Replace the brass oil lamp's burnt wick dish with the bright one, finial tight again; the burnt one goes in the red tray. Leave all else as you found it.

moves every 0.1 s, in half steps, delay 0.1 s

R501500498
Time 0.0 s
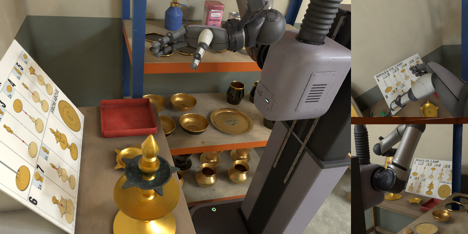C537 R505559377438537431425499567081t513490603i518589604m503590605r489590602e539516457

B499503499
B496512496
B493525491
R506498491 B490537486
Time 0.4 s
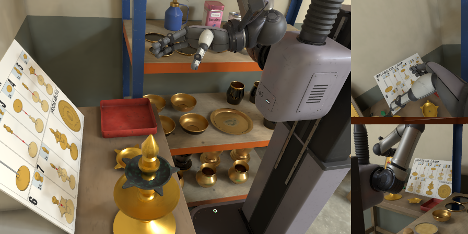C537 R505559375437537431426499567081t513490603i518589604m503590605r489590602e540516456

B487546483
B485553481
B484559479
B484561478
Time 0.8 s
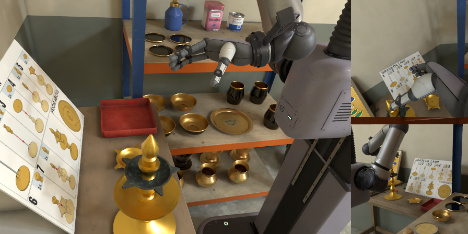C537 R514559361434537435430499571081t513490603i518589604m503590605r489590602e551516441

B484561478
B484558478
B485553480
B488545484
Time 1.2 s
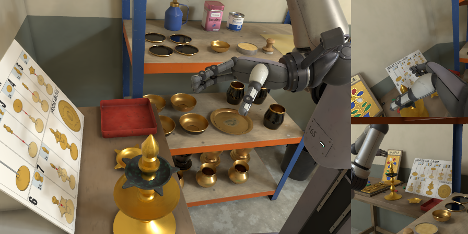C537 R523559342430537440434499576081t513490603i518589604m503590605r489590602e565516421

B491535487
B493524491
B496512496
hold
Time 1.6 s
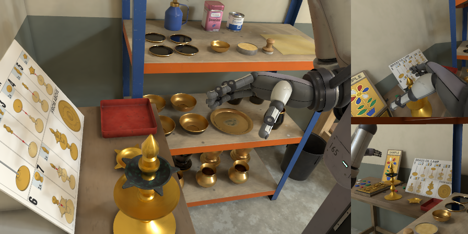C537 R527559332427537442437499578081t513490603i518589604m503590605r489590602e573516407

hold
hold
hold
hold
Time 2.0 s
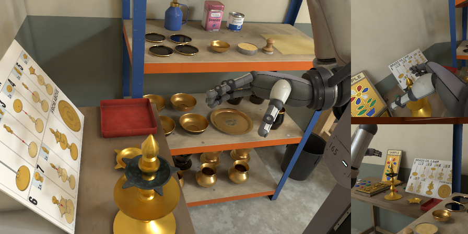C537 R527559333428537442437499578081t513490603i518589604m503590605r489590602e574516407

hold
hold
hold
R501492498e500494500
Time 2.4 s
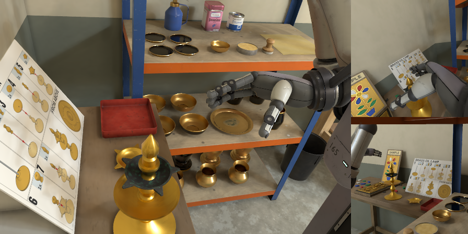C537 R527559333428537442437499578081t513490603i518589604m503590605r489590602e574516407

R501478498e500478500
R501460498e500462500
R501444498e501450502
R501440498e503446503
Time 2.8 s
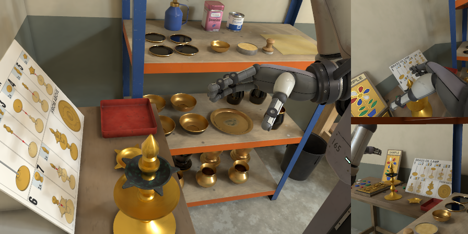C537 R527555333428537442437499578081t513490603i518589604m503590605r489590602e574513407

R500444500e501446502
R500458500e497450497
hold
R501492498
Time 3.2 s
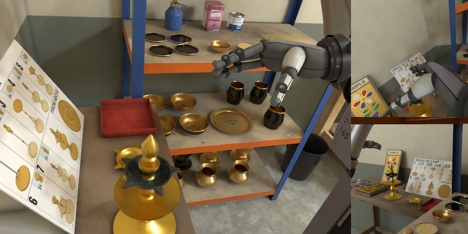C537 R527546333428537442437499578081t513490603i518589604m503590605r489590602e574504407

hold
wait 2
Rr500497501
Ri501500500m501500500r500480500
Ri502500500r501451484
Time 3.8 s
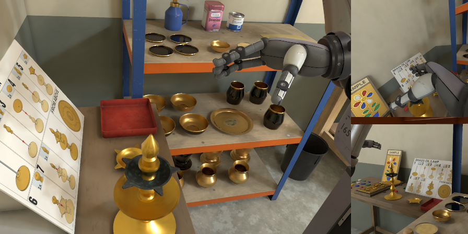C537 R527546333428537442437499578081t513490603i518589604m503590605r489590602e574502407

Rm502500500r502449462
Rr502466457
Rr501490471
Rr501498489
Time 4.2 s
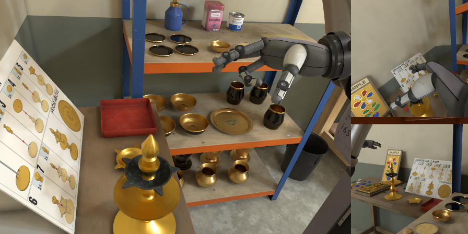C537 R527546333428537442437499578081t513490603i520589604m505590605r491535570e574502407

Rr500500495
Rr500500496
R499496496499498502500
R498492491497494503500
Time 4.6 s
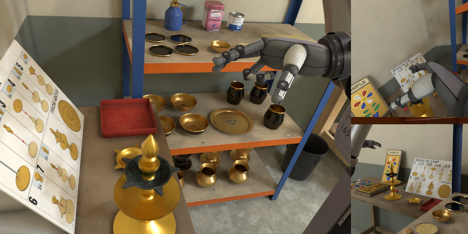C537 R527546333428537442437499578081t513489603i520589604m505590605r491533557e574502407

R495484482492490506500
R493478473487484511500
R491468464484478514500
R491460456481470518500e501504513
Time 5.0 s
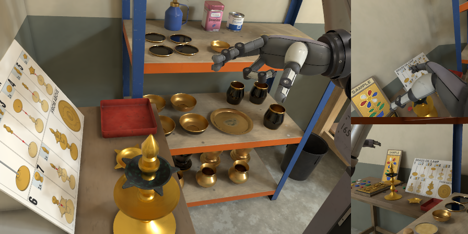C537 R526543330429532437433500574081t513489603i520589604m505590605r491534556e573503407

R493452448478464521500e500504515
R499444444477458525500e500504516
R508440440478452527500e497506520
R517438438482446528500e496506522
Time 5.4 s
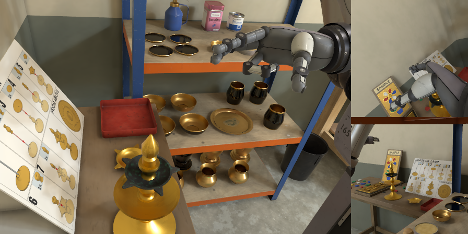C537 R525535322440516421420500560081t513489603i520589604m505590605r491534556e573503409

R527440439486440529500e496508524
R537442442490436530500e495510528
R546452446497434532500e495512528
R556466455505434535500e494512529
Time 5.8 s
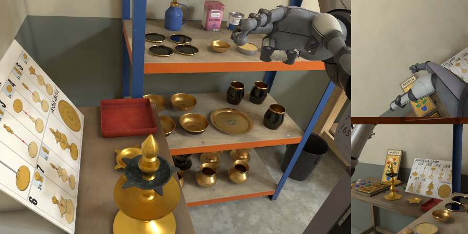C537 R530524311468500405406489532081t513489603i520589604m505590605r491534556e572504413

R562484463513434535500e496514530
R563504474523436535500e496514530
R559524483534440536500e495516532
R549546495542448536500e495516532
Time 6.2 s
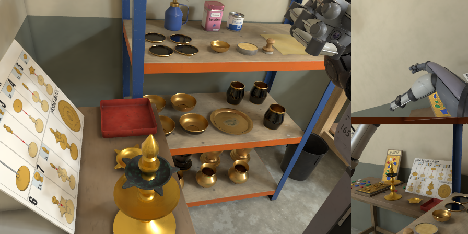C537 R541520304506503400405470494081t513489603i520589604m505590605r491534556e572506418

R535564508550456537500e495516532
R519580522556466536500e495516532
R499592533563476536500e495516532
R480598544564486538500e496518530
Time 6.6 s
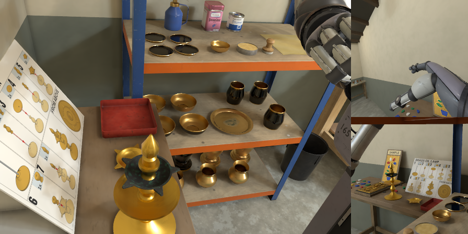C537 R549531305529532410419457459081t513489603i520589604m505590605r491534556e571509423

R458598555566496539500
R441592565564504538500e499518527
R427582571560512539500e499516527
R415572576556520538500e498516524
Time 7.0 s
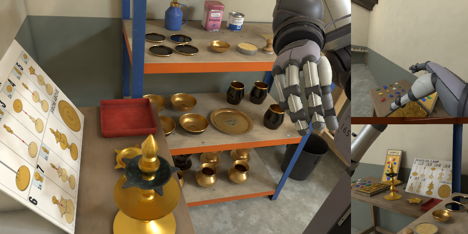C537 R543548314522568430431460439081t513489603i520589604m505590605r491534556e571511427

R408558579552524539500e499514520
R408544579545528539500e501512519
R413530576539528538500e502512517
R418518571534528534500e502510515
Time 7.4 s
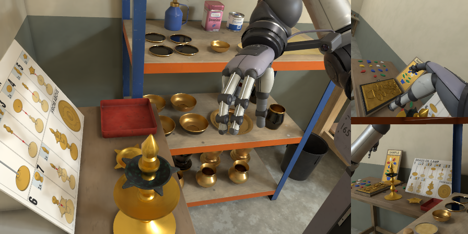C537 R527560328497588453432464436081t513489603i520589604m505590605r491534556e571514432

R426510565529528531500e501508513
R437504557523524529500e501508511
R448498548518520526500e502506509
R458496538513516520500e502504507
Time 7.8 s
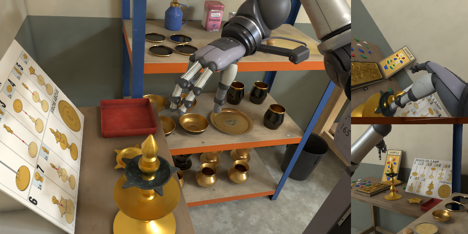C537 R513563340474592472429462441081t513489603i520589604m505590605r491534556e571516434

R470494527510514515500e501502504
R483496516
R492498506
hold
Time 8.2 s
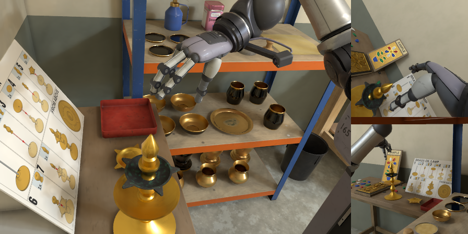C537 R507562347463591480428458444081t513489603i520589604m505590605r491534556e571517435

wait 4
R503498497
R504498495
hold
hold
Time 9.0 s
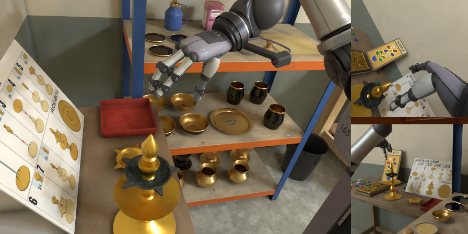C537 R506562347462591481428458445081t513489603i520589604m505590605r491534556e571517435

hold
Rt500501500i500499500m500499500
R495500495501504496500t500509501i500488501m500491500
R490504491503508490500t500511501i500485501m500488500
R481510486505514483500t500513501m500488500
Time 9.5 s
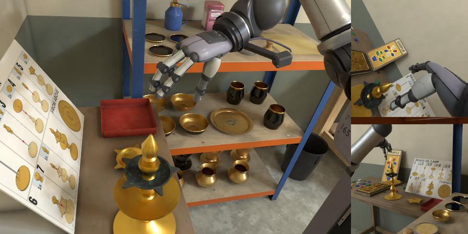C537 R506562347463591481428459445081t513492604i520586605m505587605r491534556e571516435

R472516482506520477500t500506500i500495500m500495500
R465520478507526473500t500505500m500495500
R463522475508528469500t500511500i500494500m500494500r500500499
R466524474508530469500t500502500i500499500m500497500
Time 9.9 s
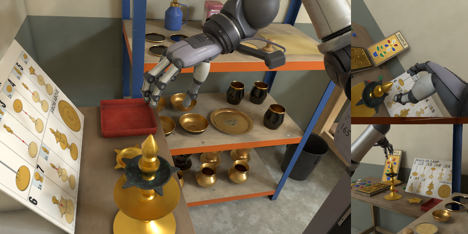C537 R502565344472595487418470452059t513503604i520574605m505577605r491534556e568513427

R469526477508530469500i500501500
R476530483508532471500
R483532487507532473500r500500501
R490530491506528479500
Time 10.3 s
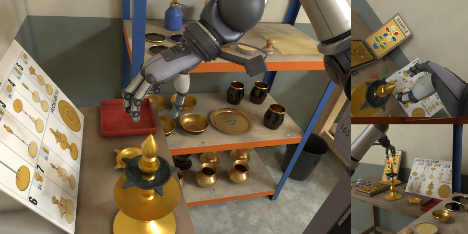C537 R497570341489599496407488466055t513506604i520573605m505573605r491534555e562513415

R495526495504530485500
R499516498503560490500e496492439
R501508498502596494500e505484406
R501504496501624498500e508488380
